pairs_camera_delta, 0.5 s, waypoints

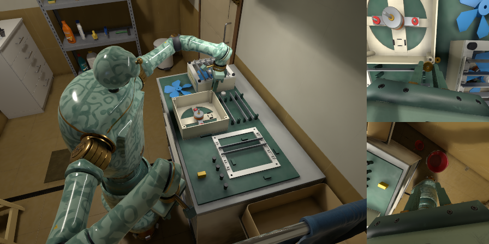R -37 275 654, 4 69 73, -53 63 -57, 38. L 169 -191 1142, -9 68 73, -5 -73 68, 23. Base. Camera 1659, -4 -68 -73

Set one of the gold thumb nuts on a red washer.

R: position x=+0 y=+0 z=+0 rotation rx=+0.0 ry=+0.0 rz=+0.0 | L: position x=-95 y=+75 z=-13 rotation rx=-1.6 ry=-20.4 rz=-21.0 grip=-5 | base forward=+0 left=+0 turn_left=+0.0
